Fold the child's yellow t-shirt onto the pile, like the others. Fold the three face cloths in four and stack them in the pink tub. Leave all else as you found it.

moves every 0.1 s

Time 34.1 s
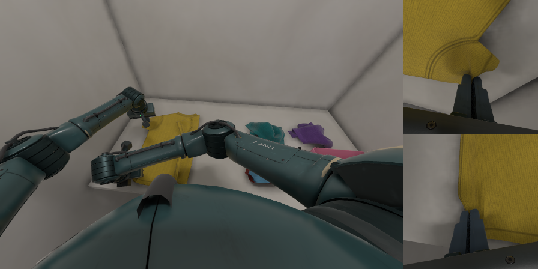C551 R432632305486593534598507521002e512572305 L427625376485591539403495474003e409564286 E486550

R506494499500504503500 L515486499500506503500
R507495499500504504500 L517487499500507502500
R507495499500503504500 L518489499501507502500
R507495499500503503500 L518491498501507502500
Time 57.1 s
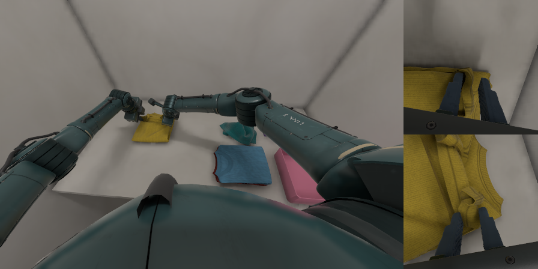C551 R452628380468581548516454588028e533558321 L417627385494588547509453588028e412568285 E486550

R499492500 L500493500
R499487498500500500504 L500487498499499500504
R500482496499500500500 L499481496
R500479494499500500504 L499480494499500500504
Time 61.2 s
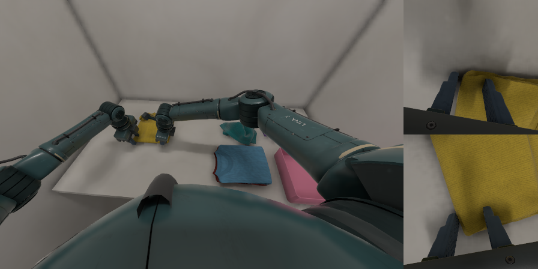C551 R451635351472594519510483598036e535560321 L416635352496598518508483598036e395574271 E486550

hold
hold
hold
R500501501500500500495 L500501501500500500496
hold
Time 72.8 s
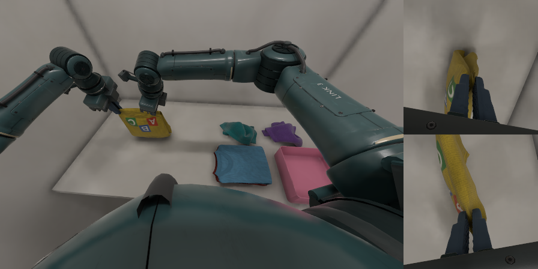C551 R451589350473591531511471595007e541535326 L416590353497595530507471595008e387557271 E486550

R500496500e500494500 L500496500e499494499
R500488500e500486500 L500488500e499486499
R500479500e500480500 L500479500e499480500
R501475500e500479500 L500475500e500479501
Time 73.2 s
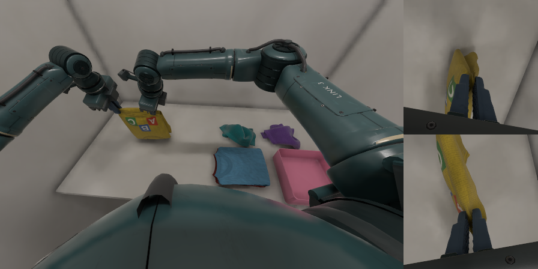C551 R451589350473591531511471595007e541535326 L416589353497595530507471595008e387557271 E486550

R501477500e500480500 L500477500e500480500
R500478500e500479500 L500478500e500479500
R500480500e500480500 L500481500e500480500
R500482500e500481500 L500482500e500481500
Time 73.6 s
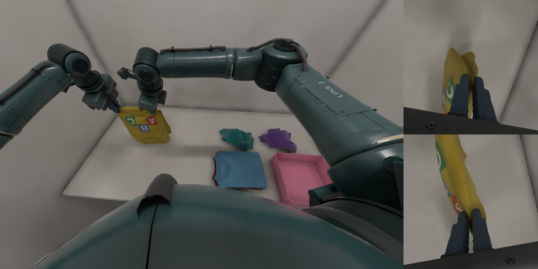C551 R452588350473591531511471595007e541535326 L416588353497596529507471595008e387557271 E486550

R500482500e500481500 L500482500e500481499
R500486500e500482500 L500486500e500483498
L500494500
hold
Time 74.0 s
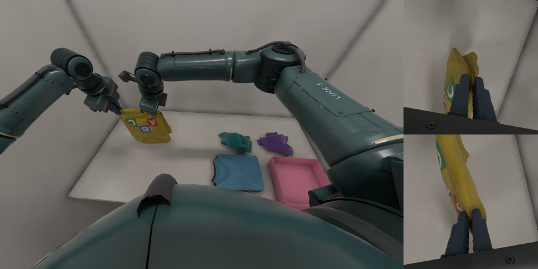C551 R451590350473591531511471595007e541535326 L416591353497595530508471595008e387557271 E486550

hold
hold
hold
hold
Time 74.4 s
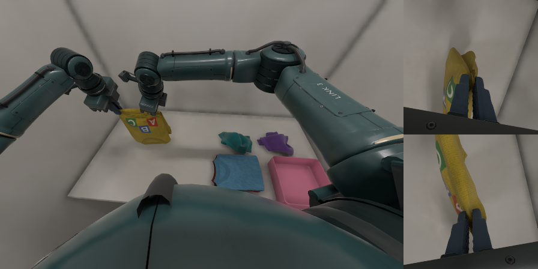C551 R451590350473591531511471595007e541535326 L416590353497596529507471595008e387557271 E486550

hold
hold
hold
hold
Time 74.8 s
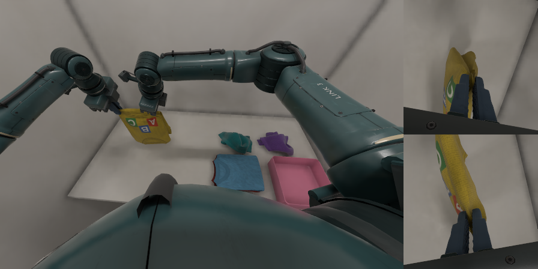C551 R451590350473591531511471595007e541535326 L416590353497595530508471595008e387557271 E486550

hold
hold
R500500496500501500500 L499499498500502500500
R500500491499503500500 L499499495500503500500
R500500488499504500500 L500499493500504501500
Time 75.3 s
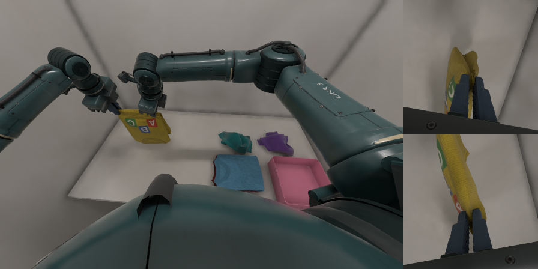C551 R451590348474592531514472595007e541535326 L416590352498595530510471595008e386557270 E486550

R499500485499505501500 L500500492499505501500
R499500483499506501500 L500500490499506501500
R499500480498507501500 L500500489499507502500
R498500478498508501500 L501500488499508502500
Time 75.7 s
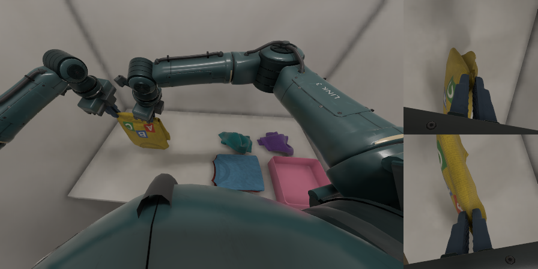C551 R451590340475592531523474594007e540535326 L416590347498596529520472594008e384557268 E486550

R498500477498508501500 L501500487499508502500
R498500475498508501500 L500500486499509501500
R498500474498509501500 L501500486499509501500
R498500473497510501500e488495497 L501500485499510502500
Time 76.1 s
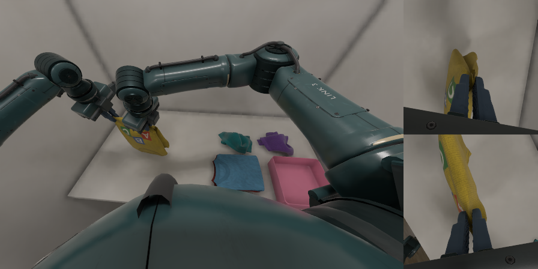C551 R450590330478592532536477591007e537535325 L417590342500596528533474591007e381557264 E486550

R497500473497510501500e488496497 L502500484498510502500
R497500471497510501500 L502500483498510502500
R496500471497510501500 L502500483499510502500
R496501471498510501500 L502501483499511502500
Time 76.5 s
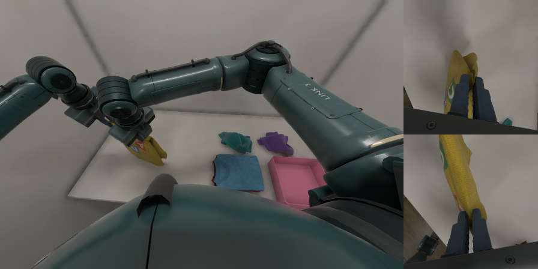C551 R449590318481593531549481585007e532534324 L417590334501597526547477585007e379557260 E486550

R496500471498510501500 L503500484499511502500
R496500472497510501500 L503500484498510502500
R496500473497510501500 L503500483498510502500
R496500473498509501500 L503500483499510502500
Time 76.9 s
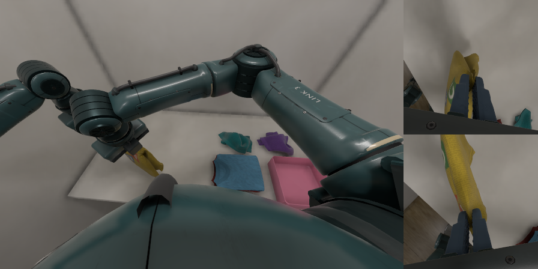C551 R447590306484594531562485577007e525535321 L419590327502597523560480577007e376557256 E486550

R496500474498509501500 L503500484499510502500
R495500476497509501500 L503500485499509502500
R496500478497508501500e484499492 L503500486499508502500
R496500479498508501500 L503500486499508502500
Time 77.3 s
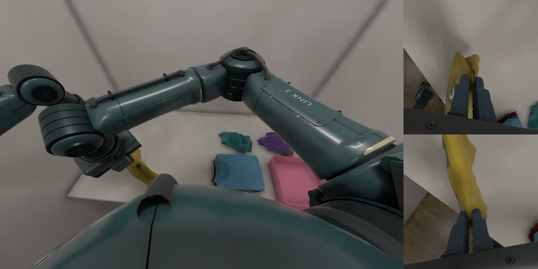C551 R446590296487595529571489569007e518535318 L420590321502598522570483569007e374556252 E486550

R496500481499507501500 L503500487499507501500
R497500483498506501500 L503500489499506501500
R497500485498505501500 L502500491499506501500
R498500488499505500500 L502500492499505501500
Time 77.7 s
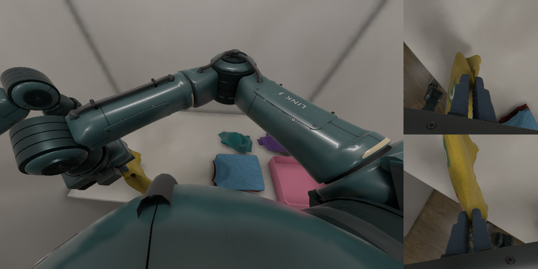C551 R444589289488595528577491563007e514535316 L421590316502598520577485563007e373555250 E486550

R498500491499504500500 L501500494499504501500
R499500495 L501500497
L500500499
hold
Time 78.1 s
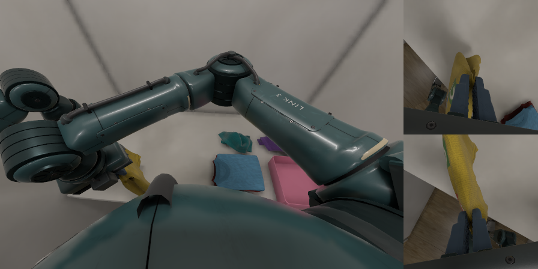C551 R444589287489595528579491561007e512536315 L421590315502598520578486561007e373555249 E486550

hold
hold
R500500500 B500500497
B500500488
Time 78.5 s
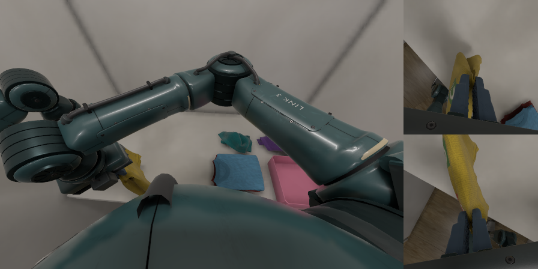C551 R444589287489595528579491561007e512536315 L422590315502598520578486561007e373555249 E486550

B499499476
B498499464
B498499454
B498499444
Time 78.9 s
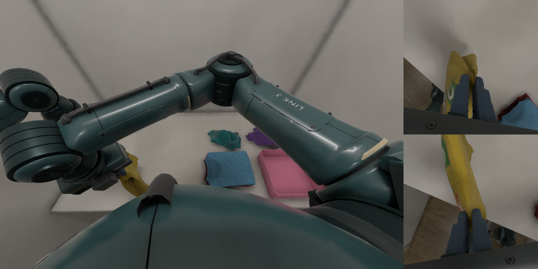C551 R444589287489595528579491561007e510536315 L421590315502598520578486561007e372555247 E486550

B498498436
B498498430
B497498425
B497497422
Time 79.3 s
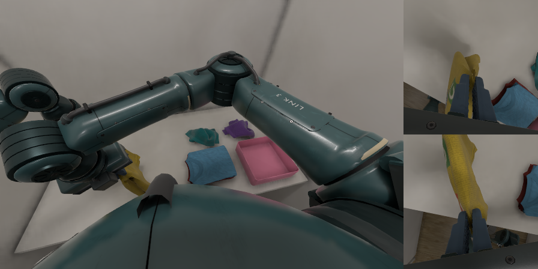C551 R444589287489595528579491561007e509536315 L422590315502598520578486561007e372555246 E486550

B497497420
B497498422
B497498426
B497498430
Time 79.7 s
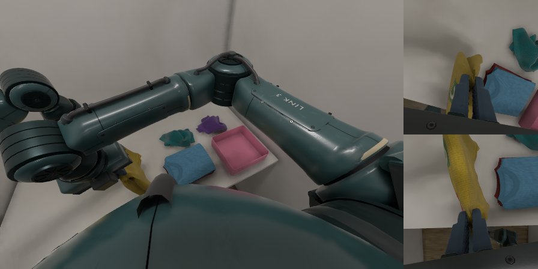C551 R444589287488595528579492561007e510536315 L422590315502598520578486561007e372555246 E486550

B498498436
B498499443
B498499453
B498499464
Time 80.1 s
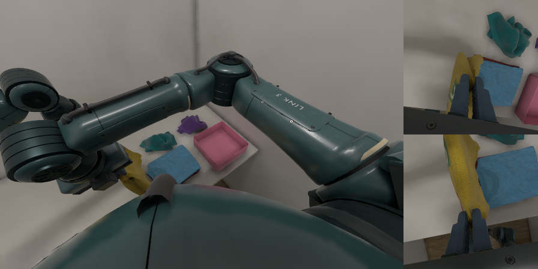C551 R444589287488595528579492561007e511536315 L421590315502598519578486561007e372555248 E486550

B499499475
B500499487
hold
hold
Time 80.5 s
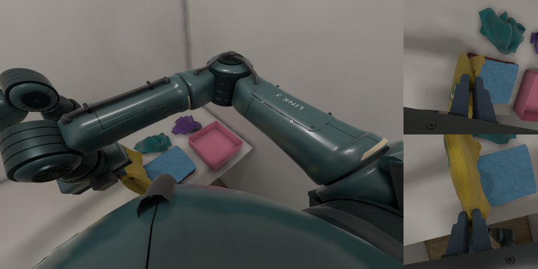C551 R444589287488595528579492561007e512536315 L421590315502598520578486561007e373555249 E486550

hold
hold
hold
hold
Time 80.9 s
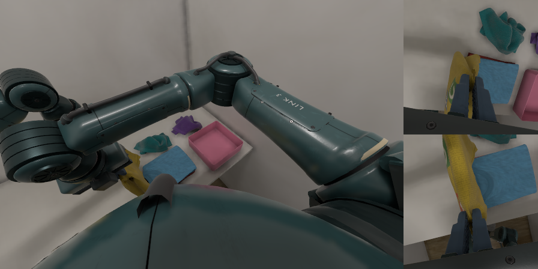C551 R444589287489595528579491561007e512536315 L421590315502598520578486561007e373555249 E486550

hold
hold
hold
hold
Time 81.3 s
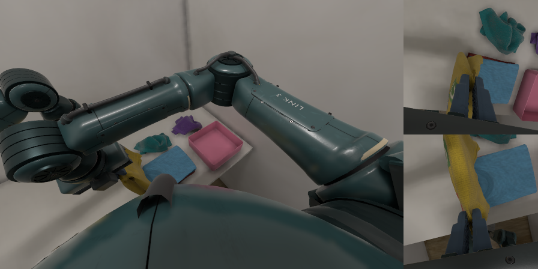C551 R444589287489595528579491561007e512536315 L421590315502598520578486561007e373555249 E486550

hold
hold
hold
hold
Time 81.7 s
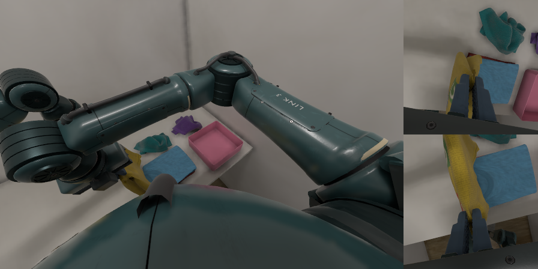C551 R444589287489595528579491561007e512536315 L421590315502598520578486561007e373555249 E486550

hold
hold
hold
hold
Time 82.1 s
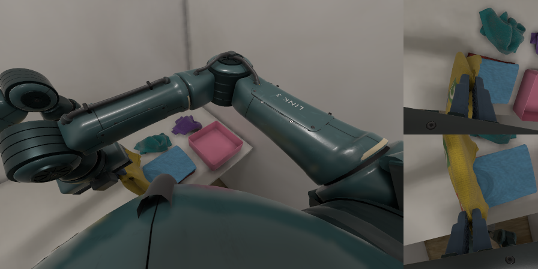C551 R444589287489595528579491561007e512536315 L421590315502598520578486561007e373555249 E486550

hold
hold
hold
hold
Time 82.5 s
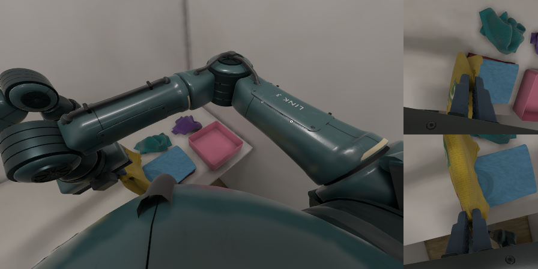C551 R444589287489595528579491561007e512536315 L421590315502598520578486561007e373555249 E486550

hold
hold
hold
hold
R500501500
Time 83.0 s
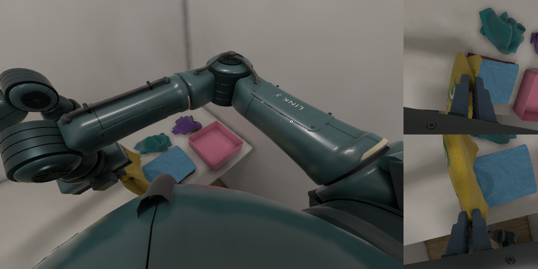C551 R444589287489595528579491561007e512536315 L421590315502598520578486561007e373555249 E486550

R503504501 L503504501
R506508502499500500500 L506508502
R508510504499499501500 L508510503499499501500
R509511505499499501500 L508510504
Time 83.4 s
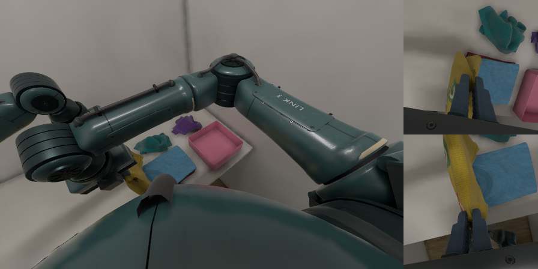C551 R446592288488595527578492562007e514538316 L424592316502598519578487561007e374557251 E486550

R509511505 L508511505
R508512506499500500500 L509512505
R509512506 L509512506
R510512507499500500500 L510512507500499501500
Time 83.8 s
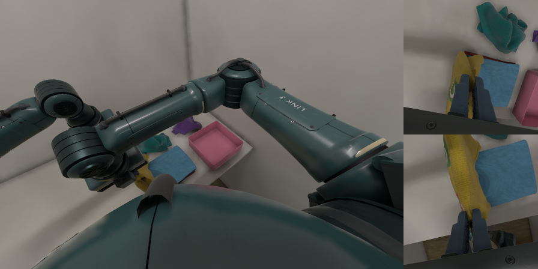C551 R450597290487596526578493562007e519540319 L427597318501598519578487562007e376559254 E486550

R510513507499499501500 L510513507499499501500
R511514509498499501500 L511514508499500501500
R511514510498500501500 L511514509
R512516510 L512515510500500501500
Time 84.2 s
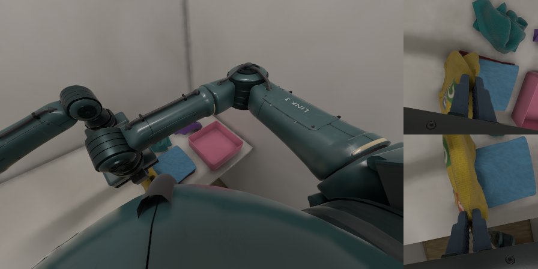C551 R454603294486596524577496563007e525544321 L432603321500598518577489562007e380562259 E486550

R513516510499500501500 L513516511499500501500
R513516511498500501500 L513516511499500501500
R514517511 L514517511
R514517511499500501500 L514516511500500501500
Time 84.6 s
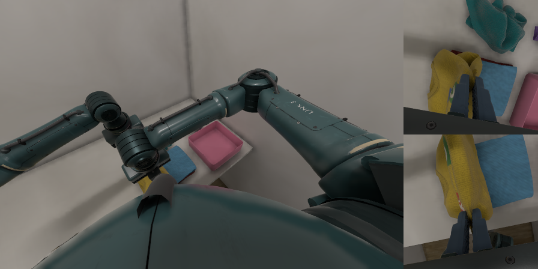C551 R460610299485596522578498563007e533548323 L437610326498599516577491563007e385566265 E486550

R513516511498500501500e519504504 L513517511
R514517511498500501500 L514517511499500501500
R514517512498500501500 L514518511499500502500
R514518511 L514518511
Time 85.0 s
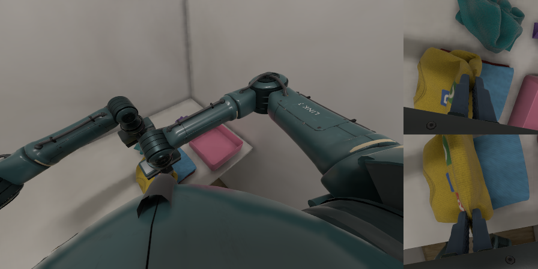C551 R466618303483597519577501563007e542551325 L443618331496599515577493563007e392569270 E486550

R514518512498500501500 L514517511500500501500
R513517511 L513516510499500501500
R508510507 L508510507
hold
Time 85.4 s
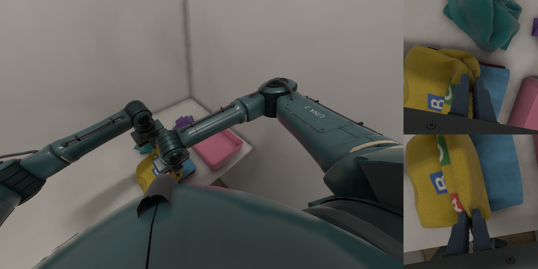C551 R470624307482597517577503563007e548554325 L448624335495599514577495563007e398572274 E486550

hold
hold
hold
hold
hold
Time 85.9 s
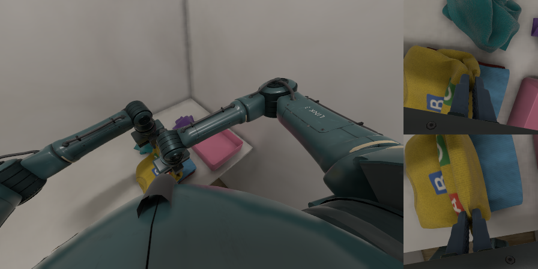C551 R470624307482597517577503563007e548554325 L448624335495599514577495563007e398572274 E486550

R506506504499499501500 L505506504
R511513509498499501500 L511513509499500501500
R514516511498500501500 L514515511
R512514510 L512513510
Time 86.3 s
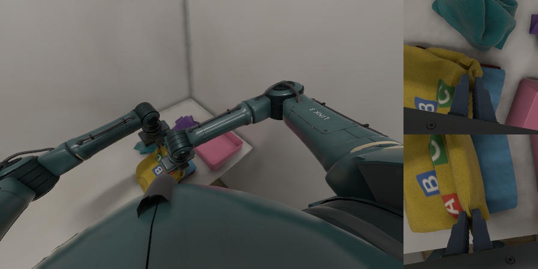C551 R475629311481597515577505564007e553555325 L452629338494599513577496563007e402573277 E486550

R511513509499500501500 L511513509500500501500
R511512509 L511513509
R512512509498500500500 L511512509499500501500
R511512509 L511511508
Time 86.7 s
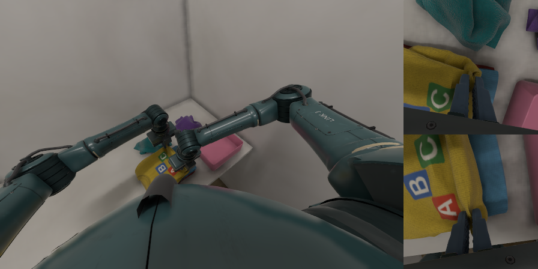C551 R479634315481597513577507564007e559558324 L457634342493599512577498563007e409575280 E486550

R510510508499500501500e510500499 L510510508
R509509508499500501500 L509510507500500501500
R509508507 L509509507
R509509506499500500500 L508508506
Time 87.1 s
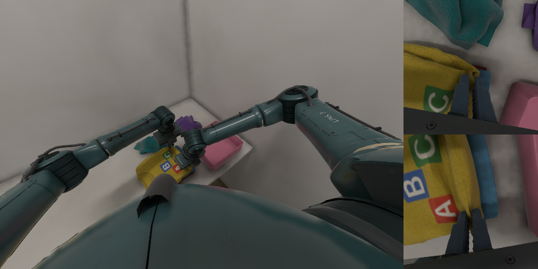C551 R483638318480597511577508564007e563558324 L461638345492599512577499564007e416576283 E486550

R508508506499500501500 L507507506
R507507506 L507507506
R506507506499500500500 L507506506499500501500
R506506505499500500500 L506506505
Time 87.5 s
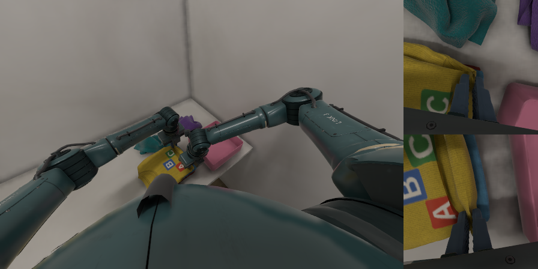C551 R486641320479597510576510564007e567559323 L464641348491599511577500564007e421576284 E486550

R504504503 L504503503
hold
hold
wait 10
R501502501 L500501501
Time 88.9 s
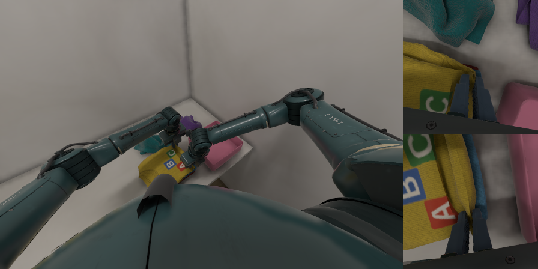C551 R487641321479597509576511564007e568559323 L465642348491599511577500564007e422576285 E486550

R503503502 L502502502
R504505503 L504504503
R505505504 L505504503
R505505504 L505504503
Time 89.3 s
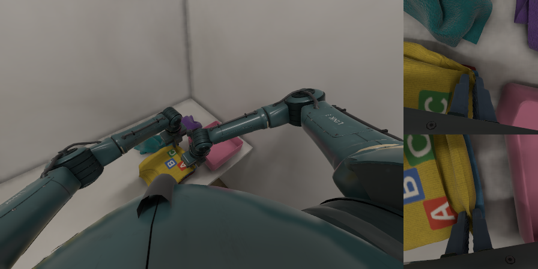C551 R488642321478597509576511564007e569559323 L466643349491599511577500564008e424576286 E486550

R505505504 L504503503
R505505504500500499504 L503503503500500500504
R505504503 L503503502
R503503502500500500511 L502503502500500500511
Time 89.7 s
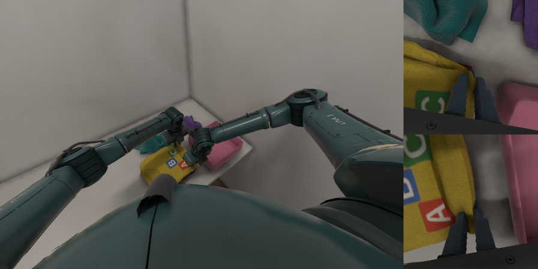C551 R489643323479597509576511564012e570559322 L467643350491599511577500564012e426576286 E486550

R502502502 L502501502
R501501501500500500513 L501500501500500500514
R501501500 L501500501
R500500500
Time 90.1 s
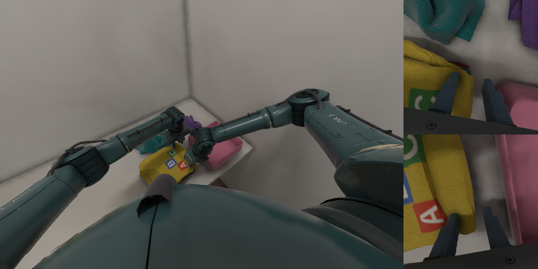C551 R490643323478597509576511564034e571559322 L468643350491599511577500563034e427576286 E486550

hold
hold
hold
R500493499 L500493500
R500485499 L500485500
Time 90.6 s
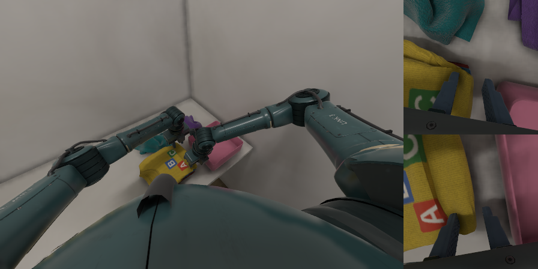C551 R490642323478597509576511564034e571559322 L468642350491599511577500563035e427576287 E486550

R500481500 L500481500
R500482500e501486503 L500482500
R500482501e500486503 L500482500
R500483500e501489502 L500483500
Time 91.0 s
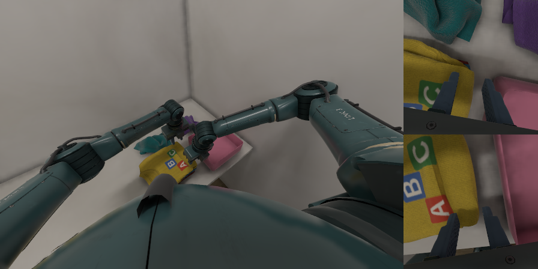C551 R490634323478597509576511564034e572554323 L468634350491599511577500563035e425573287 E486550

R500484500e501492501 L500484500
R500485500e501492501 L500484501
R500490500e501496500 L500490500
L500497500
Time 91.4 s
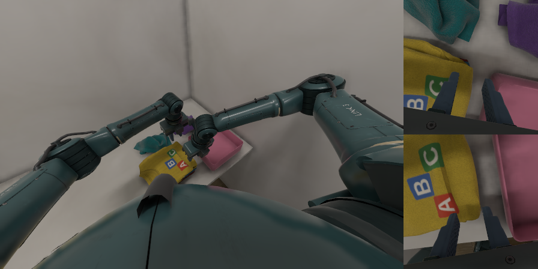C551 R490628323479597509576511564034e573550323 L468628351491599511577500563035e424571288 E486550

hold
hold
R499494500 L498494499501496499500
R499488500500500500503 L496487497502492498503
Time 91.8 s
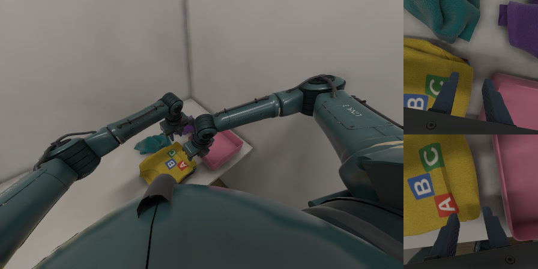C551 R490628323479597509576511564034e573550323 L468628350491599511576500565035e423571288 E486550

R499485499 L493483494502490497500
R500485498 L490484492502490497500
R500486498 L486485489502490498500
R499486498500500500503 L483485486502491498503
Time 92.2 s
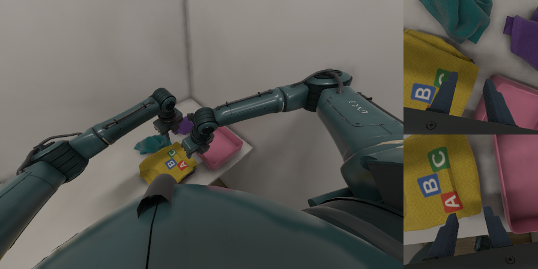C551 R490621323478597509576511564037e574547324 L464621347493599513565494575038e416571286 E486550

R499486497 L480485483502490498500
R499487497 L477486481502490497500
R498487496 L475486479502490497500
R498487496500500500504 L473486478502491498503
